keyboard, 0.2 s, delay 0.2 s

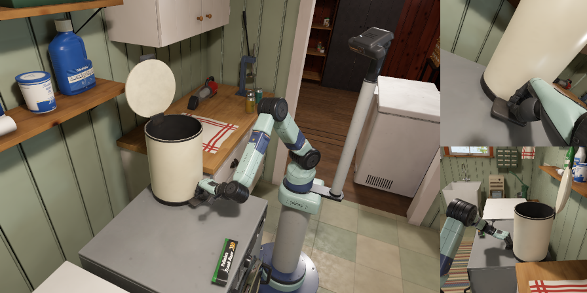R -72 877 977, -40 89 23, -59 -44 68, 0, tips 14 49 121, 22 52 126, 3 47 124, -12 51 122, -28 53 109. Camera 927, 2 53 85, 100 -3 0

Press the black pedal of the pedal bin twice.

> thumb -2 -10 8 index 1 6 4 middle -1 3 2
